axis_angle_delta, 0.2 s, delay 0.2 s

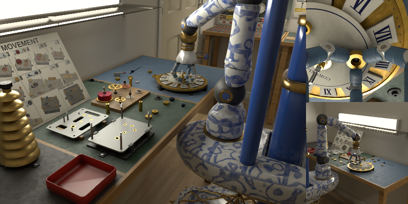R 300 -166 820, 1 0 -100, -10 99 0, 21, tips 0 -20 132, 16 8 132, -16 8 132. Base. Camera -140 982 1269, 42 -81 -41, -88 -47 2

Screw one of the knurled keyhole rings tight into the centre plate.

position: 0.0 0.0 0.2; gripper: 0.5; thumb: 0.0 0.5 -0.3; index: -0.7 -0.4 -0.5; middle: 0.7 -0.4 -0.4
base: 0.0 0.0 0.0
